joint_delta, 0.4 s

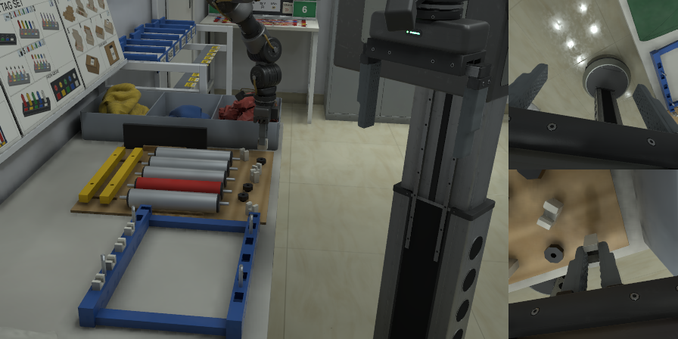R joints -6 83 -124 93 40 -9 -38, -105 -619 64, 0 -1 -100, -82 -58 1, 15. L joints 130 27 -129 90 -72 34 147, 564 287 492, 0 0 -100, 0 -100 0, 110. Torso joints 914. Base. Camera 1097 598 691, -64 -66 -39, -73 68 3

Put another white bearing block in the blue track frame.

R596631606629296508578485 L500500501501500500501500 B500500500
